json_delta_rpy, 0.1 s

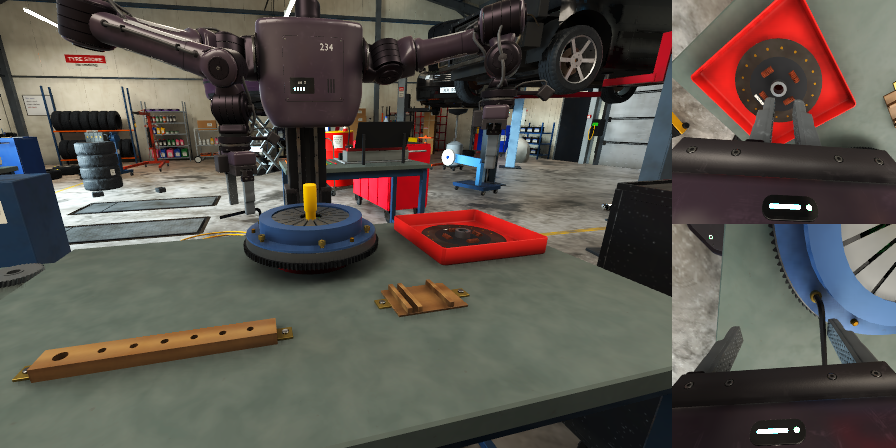R 312 -209 962, -2 0 -100, 92 38 -2, 96. L 422 348 1047, 0 0 -100, 77 -63 0, 20. Base. Camera 1068 -154 1135, -93 21 -29, 22 98 -1

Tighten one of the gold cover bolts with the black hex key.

{"right": {"position": {"x": 8.9, "y": 8.5, "z": -0.3}, "rotation": {"roll": 0.1, "pitch": -0.2, "yaw": 0.0}, "grip": 0.51}, "left": {"position": {"x": 0.5, "y": 0.5, "z": -0.4}}}
